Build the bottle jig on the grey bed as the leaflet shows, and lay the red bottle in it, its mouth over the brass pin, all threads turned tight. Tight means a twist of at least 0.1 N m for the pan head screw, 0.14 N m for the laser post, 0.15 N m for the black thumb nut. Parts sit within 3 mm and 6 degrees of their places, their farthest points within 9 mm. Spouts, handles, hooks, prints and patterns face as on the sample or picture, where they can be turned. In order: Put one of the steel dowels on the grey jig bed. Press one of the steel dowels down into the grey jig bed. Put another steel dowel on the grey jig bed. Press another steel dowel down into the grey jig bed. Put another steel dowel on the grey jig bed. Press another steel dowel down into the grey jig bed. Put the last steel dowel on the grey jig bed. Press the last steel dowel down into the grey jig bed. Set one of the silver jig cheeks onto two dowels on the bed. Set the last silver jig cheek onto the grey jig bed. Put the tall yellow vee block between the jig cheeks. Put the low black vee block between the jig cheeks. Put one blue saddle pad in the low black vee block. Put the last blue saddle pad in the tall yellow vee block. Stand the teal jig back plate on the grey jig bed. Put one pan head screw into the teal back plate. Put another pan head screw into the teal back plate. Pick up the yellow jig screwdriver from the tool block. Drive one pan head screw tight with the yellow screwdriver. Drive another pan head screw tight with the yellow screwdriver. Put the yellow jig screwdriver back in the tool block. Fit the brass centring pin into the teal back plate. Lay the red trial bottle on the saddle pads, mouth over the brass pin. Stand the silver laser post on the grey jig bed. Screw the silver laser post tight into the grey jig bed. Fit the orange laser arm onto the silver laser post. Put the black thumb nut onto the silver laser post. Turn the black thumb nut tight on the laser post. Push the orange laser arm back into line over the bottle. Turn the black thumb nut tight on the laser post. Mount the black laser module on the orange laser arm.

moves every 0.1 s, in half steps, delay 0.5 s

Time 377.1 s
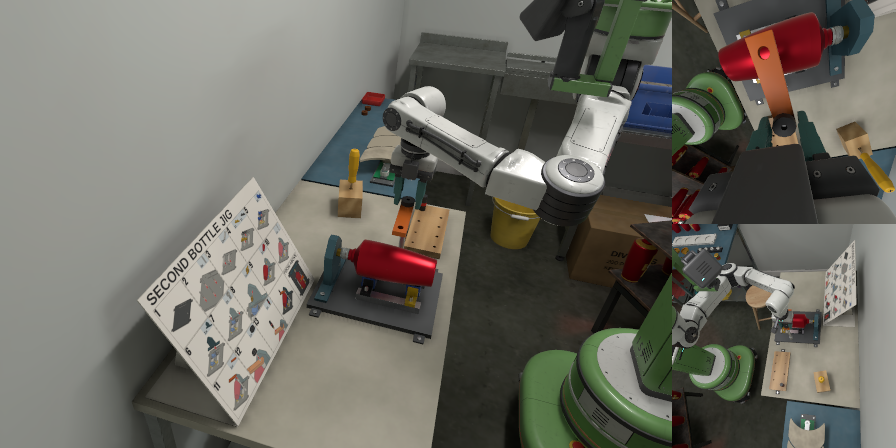C535 R550647483500600500403500526039e602598419

R500500500500500500461
hold
hold
hold
hold
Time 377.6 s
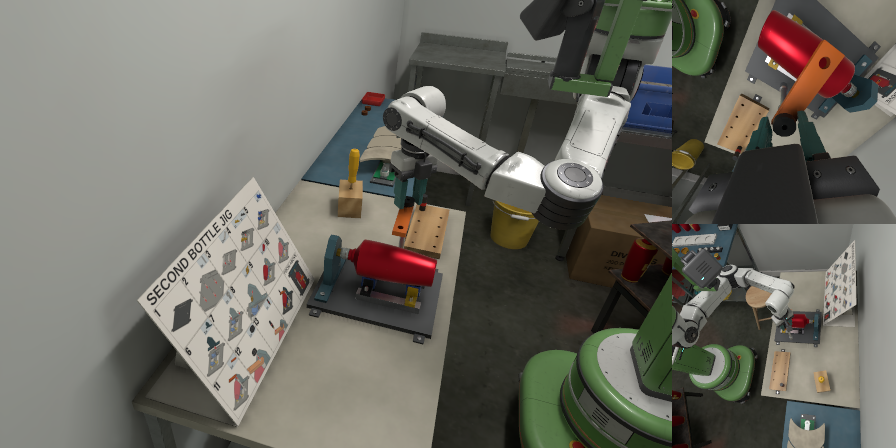C535 R550647483500600500410500457039e603601420

hold
R500500500500508500500
R500500500500546500500
R500500500500588500500e498478494
R500500500500608500500
R500500500500612500500e496472494
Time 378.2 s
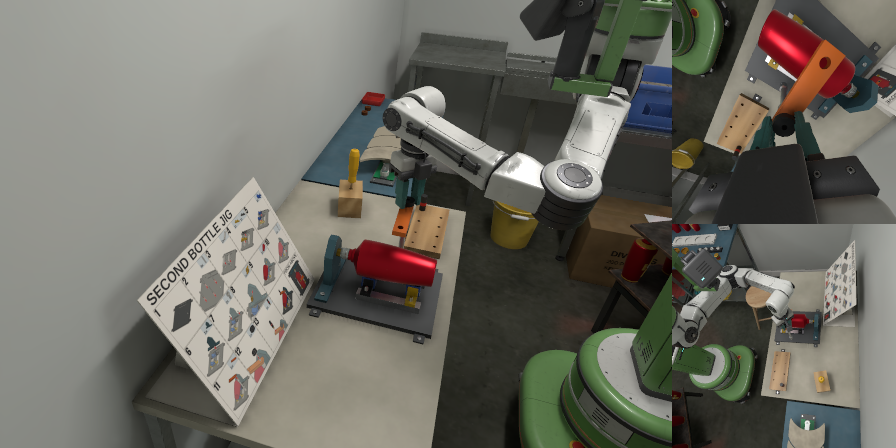C535 R550647483500600500410500457031e603601420

R500500500500614500500
R500500500500614500500
R500500500500614502500e498476496
R500500500500614500500
R500500500500614500500
